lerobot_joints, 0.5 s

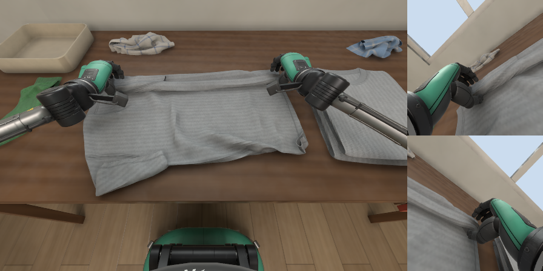R joints 46 59 -47 113 5 -45 65, 633 -236 836, 53 3 -85, 85 4 53, 35, tips 15 22 124, 21 72 125, 4 72 126, -13 72 122, -28 74 110. L joints 48 72 -54 122 1 -48 79, 590 264 842, 53 1 -85, -85 -1 -53, 36, tips 15 -22 124, 21 -72 126, 4 -72 125, -12 -72 122, -27 -75 109. Torso joints 170. Base. Head 0 45. Camera 173 0 1198, 54 0 -84, 0 -100 0
{"right_j1.pos": 45.7, "right_j2.pos": 59.4, "right_j3.pos": -46.5, "right_j4.pos": 112.6, "right_j5.pos": 5.5, "right_j6.pos": -44.7, "right_j7.pos": 65.0, "right_grip.pos": 37, "right_thumb_x.pos": 15.2, "right_thumb_y.pos": 21.6, "right_thumb_z.pos": 124.2, "right_index_x.pos": 20.9, "right_index_y.pos": 72.2, "right_index_z.pos": 125.2, "right_middle_x.pos": 4.0, "right_middle_y.pos": 71.8, "right_middle_z.pos": 125.5, "right_ring_x.pos": -12.6, "right_ring_y.pos": 72.1, "right_ring_z.pos": 121.8, "right_little_x.pos": -27.8, "right_little_y.pos": 74.3, "right_little_z.pos": 109.6, "left_j1.pos": 47.9, "left_j2.pos": 72.0, "left_j3.pos": -53.9, "left_j4.pos": 122.1, "left_j5.pos": 0.6, "left_j6.pos": -47.7, "left_j7.pos": 79.2, "left_grip.pos": 37, "left_thumb_x.pos": 15.1, "left_thumb_y.pos": -21.6, "left_thumb_z.pos": 124.2, "left_index_x.pos": 21.0, "left_index_y.pos": -72.2, "left_index_z.pos": 125.5, "left_middle_x.pos": 4.1, "left_middle_y.pos": -72.4, "left_middle_z.pos": 125.1, "left_ring_x.pos": -12.1, "left_ring_y.pos": -72.1, "left_ring_z.pos": 121.6, "left_little_x.pos": -27.2, "left_little_y.pos": -74.7, "left_little_z.pos": 108.9, "t1.pos": 170.2, "forward.pos": 0.0, "left.pos": 0.0, "turn_left.pos": 0.0, "pan.pos": 0.0, "tilt.pos": 44.9}

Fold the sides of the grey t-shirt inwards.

{"right_j1.pos": 51.6, "right_j2.pos": 67.7, "right_j3.pos": -44.3, "right_j4.pos": 120.8, "right_j5.pos": 24.6, "right_j6.pos": -51.7, "right_j7.pos": 56.7, "right_grip.pos": 37, "right_thumb_x.pos": 15.1, "right_thumb_y.pos": 21.0, "right_thumb_z.pos": 124.2, "right_index_x.pos": 20.9, "right_index_y.pos": 72.8, "right_index_z.pos": 125.3, "right_middle_x.pos": 4.0, "right_middle_y.pos": 71.7, "right_middle_z.pos": 125.6, "right_ring_x.pos": -12.5, "right_ring_y.pos": 71.9, "right_ring_z.pos": 121.7, "right_little_x.pos": -27.8, "right_little_y.pos": 74.5, "right_little_z.pos": 109.6, "left_j1.pos": 54.8, "left_j2.pos": 79.5, "left_j3.pos": -50.3, "left_j4.pos": 127.1, "left_j5.pos": 23.9, "left_j6.pos": -49.4, "left_j7.pos": 66.2, "left_grip.pos": 37, "left_thumb_x.pos": 15.1, "left_thumb_y.pos": -21.9, "left_thumb_z.pos": 123.9, "left_index_x.pos": 21.1, "left_index_y.pos": -72.5, "left_index_z.pos": 125.6, "left_middle_x.pos": 4.4, "left_middle_y.pos": -72.1, "left_middle_z.pos": 125.3, "left_ring_x.pos": -12.1, "left_ring_y.pos": -72.2, "left_ring_z.pos": 121.6, "left_little_x.pos": -27.1, "left_little_y.pos": -74.8, "left_little_z.pos": 108.8, "t1.pos": 170.3, "forward.pos": -0.2, "left.pos": 0.0, "turn_left.pos": 0.0, "pan.pos": -0.1, "tilt.pos": 44.9}
